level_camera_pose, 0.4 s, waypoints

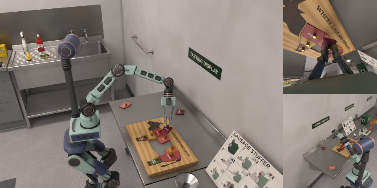R 155 1021 1339, -4 84 -54, 100 0 -8, 15. Base. Camera 1142, -1 50 86, 100 2 0
R539755585496584446600500492015 B500500500

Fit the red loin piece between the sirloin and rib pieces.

R539759569479584451591500460008
